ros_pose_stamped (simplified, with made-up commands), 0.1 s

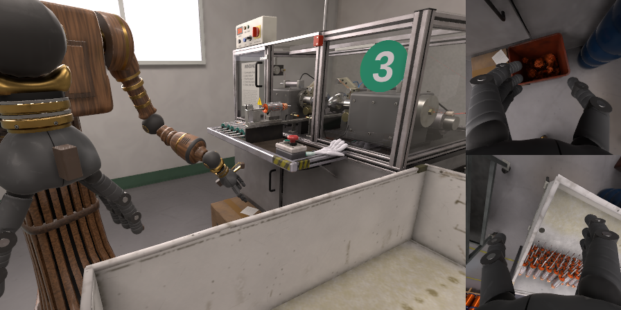R 699 -237 1006, 0 0 -100, 0 100 0, 126, tips 0 -75 145, 23 74 147, 0 74 147, -23 74 147. L 416 549 681, 26 55 -80, 73 -65 -21, 76, tips 0 51 145, 23 -43 146, 0 -42 146, -23 -45 146. Camera 1012 -331 1198, -56 77 -30, 81 58 -3
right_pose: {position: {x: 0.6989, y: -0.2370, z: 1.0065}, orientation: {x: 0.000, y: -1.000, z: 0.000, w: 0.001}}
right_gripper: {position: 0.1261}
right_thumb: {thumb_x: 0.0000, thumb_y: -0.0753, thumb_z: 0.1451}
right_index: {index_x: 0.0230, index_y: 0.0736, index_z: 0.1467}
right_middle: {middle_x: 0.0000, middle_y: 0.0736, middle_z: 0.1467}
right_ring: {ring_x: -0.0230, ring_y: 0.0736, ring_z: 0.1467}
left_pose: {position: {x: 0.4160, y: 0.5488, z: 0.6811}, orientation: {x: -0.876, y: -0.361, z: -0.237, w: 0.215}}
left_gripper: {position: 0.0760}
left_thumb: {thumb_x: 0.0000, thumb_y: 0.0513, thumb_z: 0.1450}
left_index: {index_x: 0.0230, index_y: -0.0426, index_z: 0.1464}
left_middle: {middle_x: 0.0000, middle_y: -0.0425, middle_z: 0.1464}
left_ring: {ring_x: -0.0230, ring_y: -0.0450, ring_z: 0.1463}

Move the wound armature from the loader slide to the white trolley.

right_pose: {position: {x: 0.6990, y: -0.2370, z: 1.0063}, orientation: {x: 0.000, y: -1.000, z: 0.000, w: 0.000}}
left_pose: {position: {x: 0.4154, y: 0.5157, z: 0.7216}, orientation: {x: -0.876, y: -0.372, z: -0.230, w: 0.206}}
left_gripper: {position: 0.0698}
left_thumb: {thumb_x: 0.0000, thumb_y: 0.0493, thumb_z: 0.1450}
left_index: {index_x: 0.0230, index_y: -0.0396, index_z: 0.1464}
left_middle: {middle_x: 0.0000, middle_y: -0.0395, middle_z: 0.1464}
left_ring: {ring_x: -0.0230, ring_y: -0.0420, ring_z: 0.1463}
